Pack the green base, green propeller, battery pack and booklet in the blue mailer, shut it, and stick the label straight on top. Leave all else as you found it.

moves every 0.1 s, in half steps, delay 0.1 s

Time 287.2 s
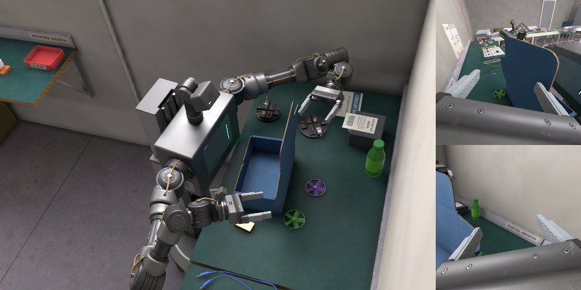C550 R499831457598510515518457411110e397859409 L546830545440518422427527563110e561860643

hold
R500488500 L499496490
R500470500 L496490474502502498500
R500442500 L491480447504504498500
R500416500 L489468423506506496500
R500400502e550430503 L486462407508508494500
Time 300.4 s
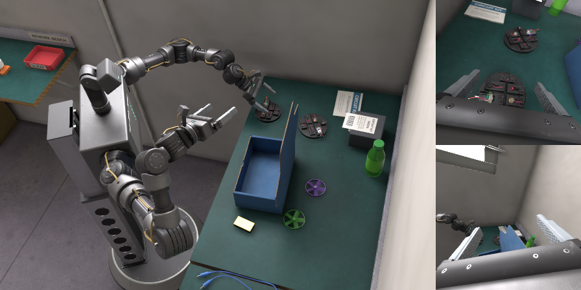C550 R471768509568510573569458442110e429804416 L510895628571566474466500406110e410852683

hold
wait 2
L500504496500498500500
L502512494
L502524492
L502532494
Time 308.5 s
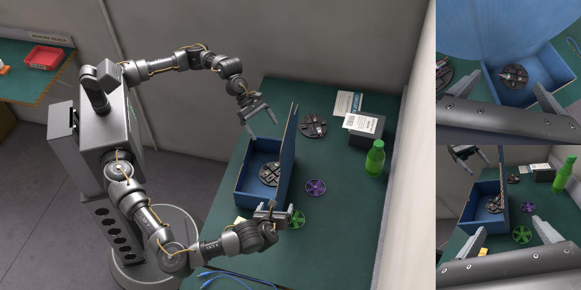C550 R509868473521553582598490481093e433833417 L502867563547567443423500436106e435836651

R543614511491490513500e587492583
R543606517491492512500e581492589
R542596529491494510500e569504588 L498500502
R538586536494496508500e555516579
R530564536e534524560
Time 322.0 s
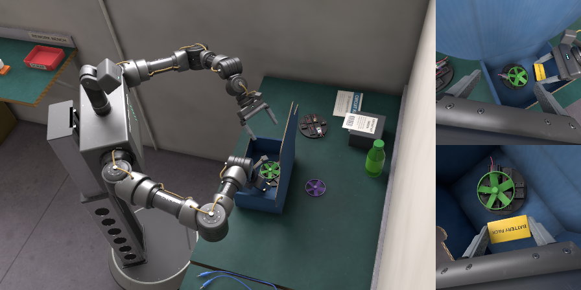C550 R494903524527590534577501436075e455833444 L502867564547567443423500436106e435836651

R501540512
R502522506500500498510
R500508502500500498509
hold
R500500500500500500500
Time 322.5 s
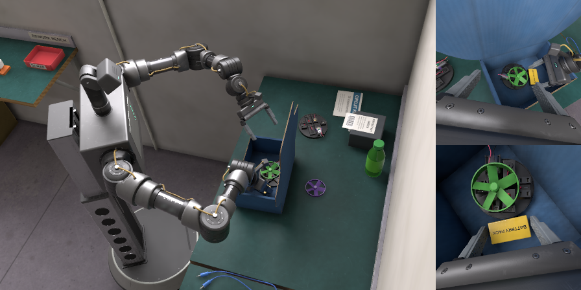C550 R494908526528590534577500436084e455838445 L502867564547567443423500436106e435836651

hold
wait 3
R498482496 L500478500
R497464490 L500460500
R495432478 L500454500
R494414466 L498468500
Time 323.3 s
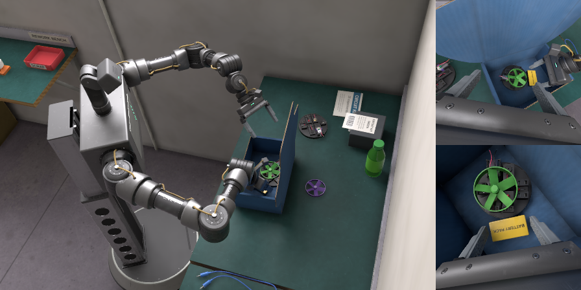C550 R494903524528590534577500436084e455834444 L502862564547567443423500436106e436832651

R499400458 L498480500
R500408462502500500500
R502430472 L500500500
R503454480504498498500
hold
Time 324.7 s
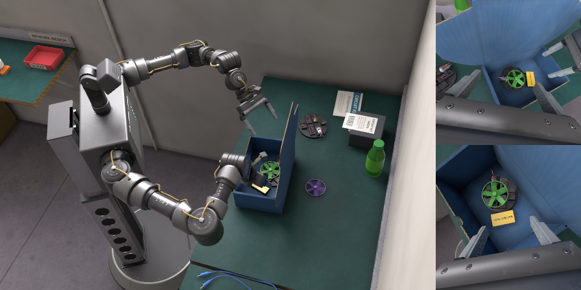C550 R494883515529589536577501437084e450824436 L502860564547567443423500436106e436830651

R500476500e500470500 L500478500e500478500
R500464500e500458500 L498462500e500462500
R498454500e500454500 L498454500e500454500
R498444500e500446502 L498442500e500444500
R498434500e500440502 L500434500e500438500
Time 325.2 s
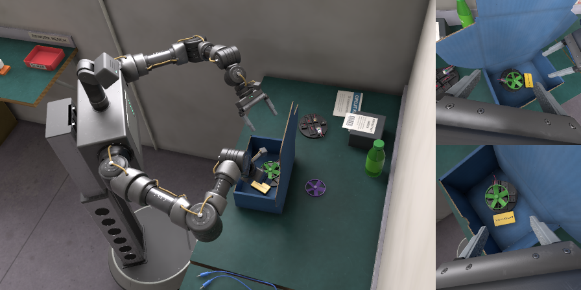C550 R494874516529589536577501437084e450814436 L502851564547567443423500436106e436821651

R500436500e500440502 L500436500e500440500
R500446500e502450502 L500448500e500450500
R500454500e502454502 L500454500e500454500
R500452502e500450502 L500450500e498448500
R500448502e500446500 L500446500e500448500
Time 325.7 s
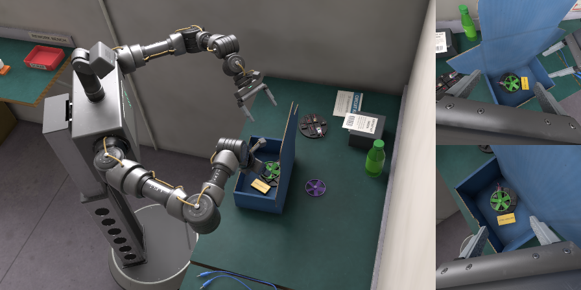C550 R494862515529589536577501437084e450804436 L502839564547567443423500436106e436811651

R498452500e500452500 L498452500e500452500
R498450500e500452500 L498450500e500452500
R500450500e500450500 L500450500e500450500
R500450500e500450500 L500450500e500450500
R500450500e500450500 L500450502e500450500
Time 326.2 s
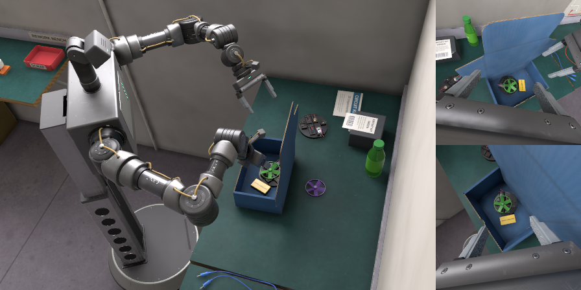C550 R494849516529589536577501437084e450790436 L502825564547567443423500436106e436797651

R500450500e500450500 L500450500e500450500
R500452500e500450500 L500450502e500450500
R498452500e500450500 L498452500e500452500
R498456500e500452500 L500454500e500454500
R500464500e500460500 L500464500e500460500
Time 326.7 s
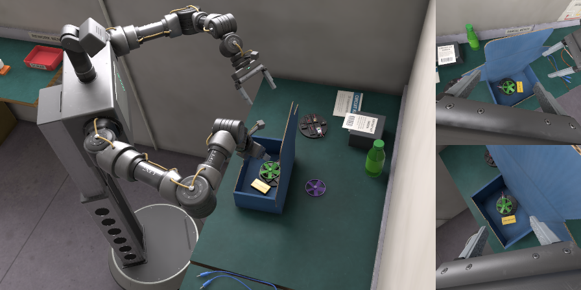C550 R494837516529589536577501437084e450778436 L502814564547567443423500436106e436785651

R500476500e500472500 L500476500e500472500
hold
hold
hold
hold
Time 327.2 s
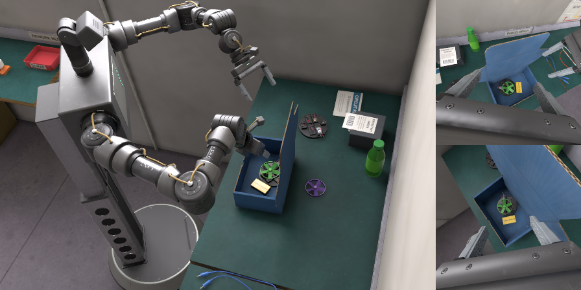C550 R494834516529589536577501437084e450775436 L502811564547567443423500436106e436782651

hold
hold
B500500494
B500500480
L500500498 B500500461
R498500494500502500500 B500500446
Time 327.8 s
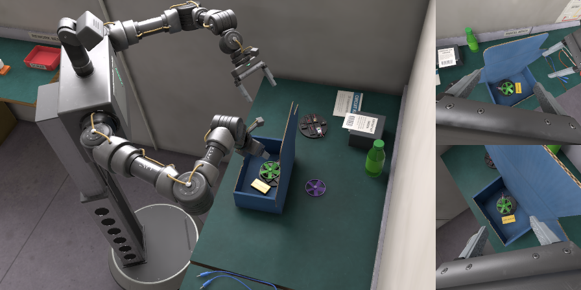C550 R492834511530589535575501434084e444774430 L503811559545567441421499439106e441782646

R499500490 L499498488 B500500439
B500500441
R498498498 B500500450
B500500467
R499498510 L501500512 B501500486
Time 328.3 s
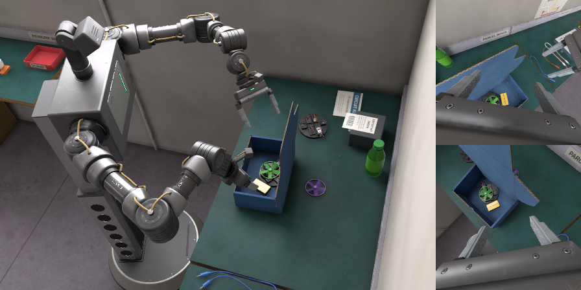C550 R481834480537589529560501420084e419774413 L501811525532568434410500456106e457782625

R503498512 B507500493
L503500510 B517500487
B528499474
R507506490 L509506490 B539499464
B548498457
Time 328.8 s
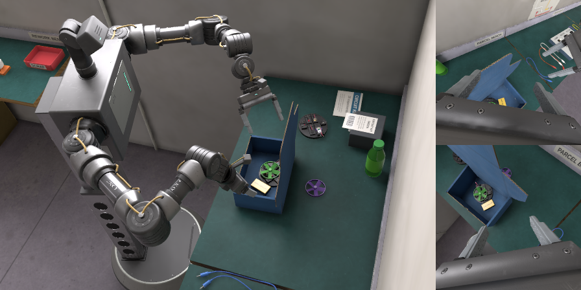C550 R484833473539589525555500416084e421774407 L507810517528567431408500462106e473782616

B556498451
B561497444
R502500500 B562497444
L500500500 B562497443
B562497445
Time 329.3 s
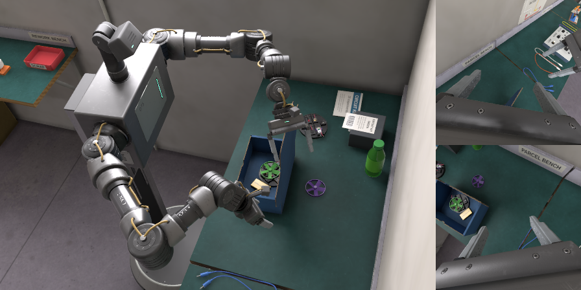C550 R498834442542589518538501408084e422774390 L528811481514567427402499480106e514782585

B557497449
B551498454
B543498462
B532499471
R496494508 L496494508 B521499481
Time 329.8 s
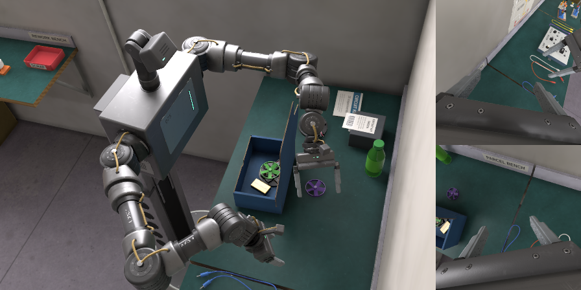C550 R504835413545589511522501402084e420774376 L541812446502567426400499497106e542782554

B510499492
R496494508 L495494510
hold
hold
hold
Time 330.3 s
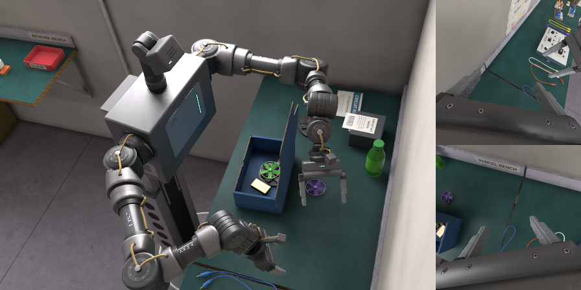C550 R504834410545589510520501402084e421774375 L541811443501567426400500499106e545782552

hold
R502502498
hold
hold
hold
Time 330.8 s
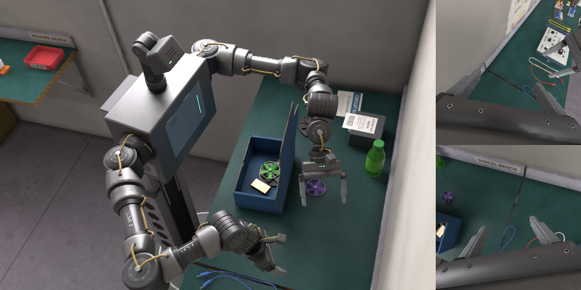C550 R505834410545589510520501402084e421774375 L542811442500567426400500499106e545782552

hold
hold
L511506521500496500485 B500500500
L523514545502492502500
L541524581502486502500
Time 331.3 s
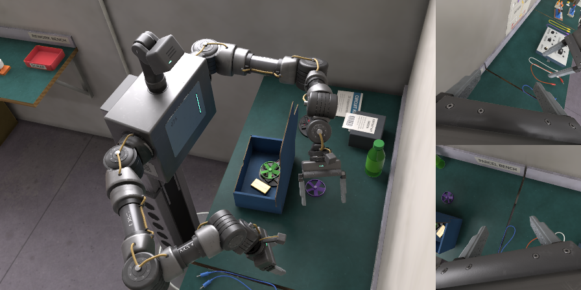C550 R505834410545589510520501402084e421774375 L542811443501567426400500498106e545782552

L554530603504482504500
L561534616504478504500
L559534616504478504500
L557534614504480504500
L557536614504480504500
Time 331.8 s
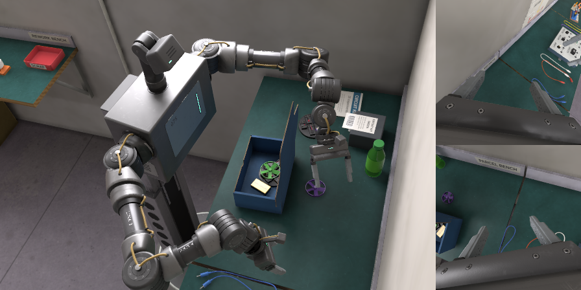C550 R505834410545589510520501402084e421774375 L555819468511569429402497482091e549788578

L559536616504478504500
L557536616504478504500
L557534616504478504500
L555536617506480504500
L553538615506480504500
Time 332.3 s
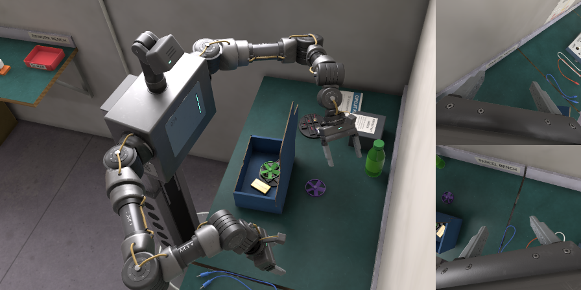C550 R505834410545589510520501402084e421774375 L569827496521572434407494465091e546792602

L551538615504480504500
L549540617504478502500
L547540619504478502500
L545542621506478502500
L543542621506480502500
